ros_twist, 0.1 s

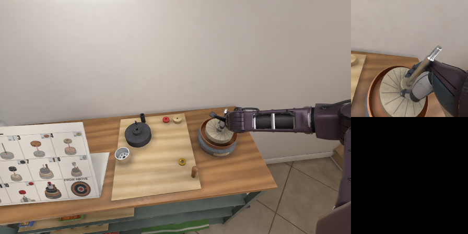R 545 -259 110, 16 22 -96, 80 -60 0, 28, tips 12 17 104, 20 56 105, 4 58 105, -8 36 47, -18 35 43. Base. Camera 131 -14 666, 66 -8 -75, -13 -99 0

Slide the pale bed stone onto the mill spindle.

twist: {linear: {x: -0.004, y: 0.002, z: -0.062}, angular: {x: 0.00, y: 0.00, z: 0.00}}
gripper: {position: 0.013}
thumb: {thumb_x: -0.017, thumb_y: -0.073, thumb_z: 0.058}
index: {index_x: 0.004, index_y: 0.047, index_z: 0.028}
middle: {middle_x: 0.004, middle_y: 0.054, middle_z: 0.034}
ring: {ring_x: 0.000, ring_y: 0.000, ring_z: 0.000}
little: {little_x: 0.000, little_y: 0.000, little_z: 0.000}
cmd_vel: {linear: {x: 0.000, y: 0.000}, angular: {z: 0.00}}
